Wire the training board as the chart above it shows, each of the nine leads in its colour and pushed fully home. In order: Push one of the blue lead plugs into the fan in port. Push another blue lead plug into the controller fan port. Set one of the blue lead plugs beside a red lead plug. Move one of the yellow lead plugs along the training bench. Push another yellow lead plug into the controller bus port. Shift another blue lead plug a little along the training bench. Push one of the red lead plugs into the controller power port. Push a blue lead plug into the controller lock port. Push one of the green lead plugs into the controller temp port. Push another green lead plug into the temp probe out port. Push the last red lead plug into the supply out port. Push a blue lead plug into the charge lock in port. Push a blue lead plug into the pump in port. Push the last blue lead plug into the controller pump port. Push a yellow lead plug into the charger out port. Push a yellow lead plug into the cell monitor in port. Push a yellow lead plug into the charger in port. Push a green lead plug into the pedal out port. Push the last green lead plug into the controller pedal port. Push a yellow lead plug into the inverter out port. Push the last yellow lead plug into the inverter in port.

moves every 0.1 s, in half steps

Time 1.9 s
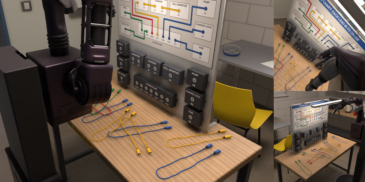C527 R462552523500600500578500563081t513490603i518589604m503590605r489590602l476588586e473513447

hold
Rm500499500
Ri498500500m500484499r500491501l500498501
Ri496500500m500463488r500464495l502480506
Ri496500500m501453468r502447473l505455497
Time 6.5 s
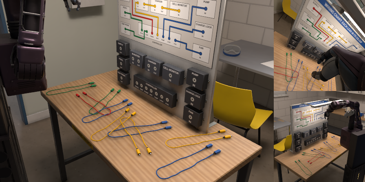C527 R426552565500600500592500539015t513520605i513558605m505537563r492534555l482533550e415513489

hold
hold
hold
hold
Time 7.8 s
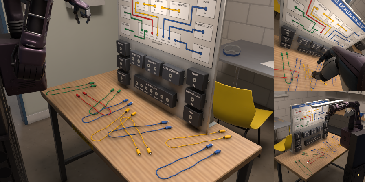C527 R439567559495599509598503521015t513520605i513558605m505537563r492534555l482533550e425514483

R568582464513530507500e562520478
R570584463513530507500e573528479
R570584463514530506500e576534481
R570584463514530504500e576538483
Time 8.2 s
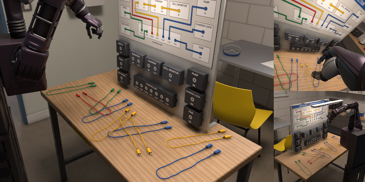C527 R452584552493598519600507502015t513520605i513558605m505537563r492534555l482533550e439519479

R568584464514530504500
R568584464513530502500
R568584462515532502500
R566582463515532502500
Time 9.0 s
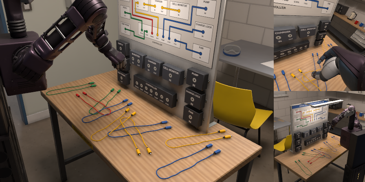C527 R480617538502592540592514463015t513520605i513558605m505537563r492534555l482533550e463539473

R568584464514532498500e560592471
R566582465515532495500e551592469
R565584465515532495500e544594472
R565582465515532495500e538600467
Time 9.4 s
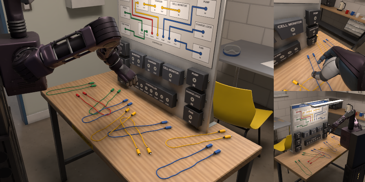C527 R494634531513587548582518446015t513520605i513558605m505537563r492534555l482533550e474557467

R566584465515532495500e532618461
R565582465515532493500e523634453
R566584465512532492500e512638452
R566582465512532492500
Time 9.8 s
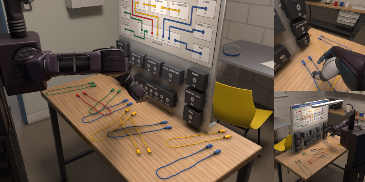C527 R508650525526582552569521431015t513520605i513558605m505537563r492534555l482533550e479582458

R565584467512532490500e491624471
R563584472511532488500e485622484
R561588481502526487500e482616510
R555586495493518483500e485590540
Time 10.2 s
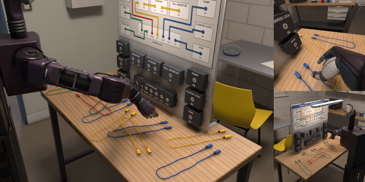C527 R522667518542577549555521419015t513520605i513558605m505537563r492534555l482533550e477605456

R541578510485510484500
R529560518483504484500
R515532514
R504510507496500495500
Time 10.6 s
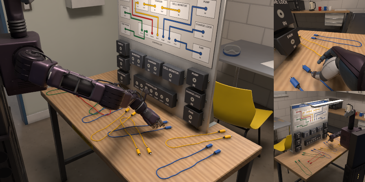C527 R529680520551577540553509416015t513520605i513558605m505537563r492534555l482533550e475615466

hold
hold
hold
hold
hold
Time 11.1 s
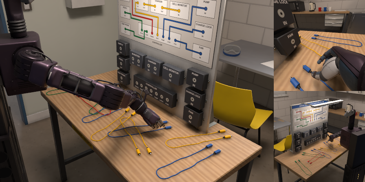C527 R529680520551576539553508416015t513520605i513558605m505537563r492534555l482533550e475615467

R497496503
hold
R497496503
hold
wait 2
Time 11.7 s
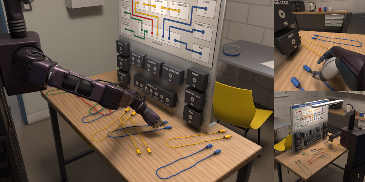C527 R529680520551576540553508416015t513520605i513558605m505537563r492534555l482533550e475615467

R511508509496502499500
R526520515492504496500
R536532522490504495500
R538538522489504493500
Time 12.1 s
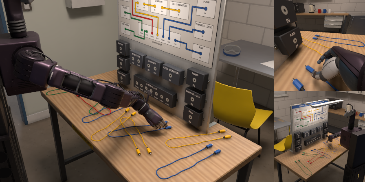C527 R533683523553577535551504414015t513520605i513558605m505537563r492534555l482533550e474618474

R528538516
R515532508
R503520503
hold
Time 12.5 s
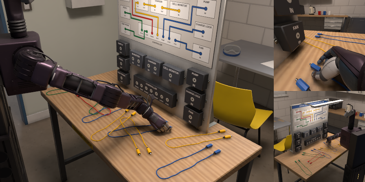C527 R538690525555577533550500414015t513520605i513558605m505537563r492534555l482533550e471623482

hold
hold
R499502503
R500506500t499499500
hold
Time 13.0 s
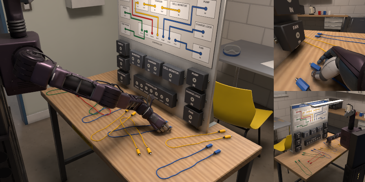C527 R538690525555576533551500414014t514520605i513558605m505537563r492534555l482533550e471623482

Rt498499500
Rt497499500i499501501
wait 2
R499506503t498505500i499495500
Rt499505500i500495500
Rt499506500i500494500
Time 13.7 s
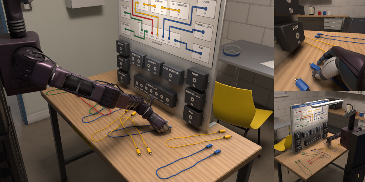C527 R538690524556576532550500414010t513523605i513556606m505537563r492534555l482533550e471623482

Rt499506500i500493500
Rt499505499i500492499
Rt499506500i500491499
Rt500505500i501490499
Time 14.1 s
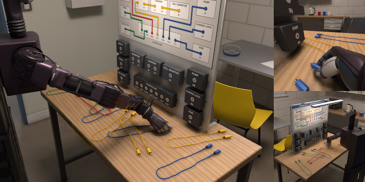C527 R538690524556576532550500414004t513528605i513553607m505537563r492534555l482533550e471623482

Rt501508497i502487496m500500499l500500499
Rt501516493i503479491m500500497r500500498l501500498
Rt502523489i505473486
Ri505475488m500500497r500500497l501500498
